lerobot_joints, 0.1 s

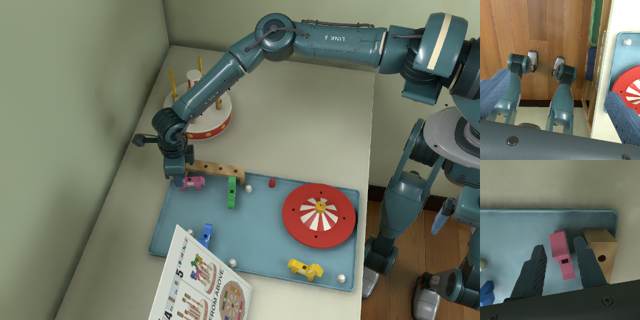R joints 81 84 -109 57 -76 66 34, 327 -693 850, -2 -1 -100, -90 -44 2, 33. L joints 100 8 -86 102 -79 93 -85, 349 -47 1060, 0 0 -100, 0 -100 0, 110. Torso joints 415. Base. Camera 877 -272 1870, -53 -24 -82, -40 91 -1
{"right_j1.pos": 80.7, "right_j2.pos": 83.8, "right_j3.pos": -109.1, "right_j4.pos": 56.8, "right_j5.pos": -75.5, "right_j6.pos": 66.4, "right_j7.pos": 34.0, "right_grip.pos": 30, "left_j1.pos": 100.3, "left_j2.pos": 8.1, "left_j3.pos": -85.7, "left_j4.pos": 102.2, "left_j5.pos": -78.8, "left_j6.pos": 93.4, "left_j7.pos": -85.3, "left_grip.pos": 100, "t1.pos": 415.1, "forward.pos": 0.0, "left.pos": 0.0, "turn_left.pos": 0.0}

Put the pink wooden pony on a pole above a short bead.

{"right_j1.pos": 80.8, "right_j2.pos": 84.0, "right_j3.pos": -109.1, "right_j4.pos": 57.2, "right_j5.pos": -75.8, "right_j6.pos": 66.5, "right_j7.pos": 34.2, "right_grip.pos": 2, "left_j1.pos": 100.3, "left_j2.pos": 8.1, "left_j3.pos": -85.7, "left_j4.pos": 102.2, "left_j5.pos": -78.8, "left_j6.pos": 93.4, "left_j7.pos": -85.3, "left_grip.pos": 100, "t1.pos": 415.1, "forward.pos": 0.1, "left.pos": -0.1, "turn_left.pos": 0.0}
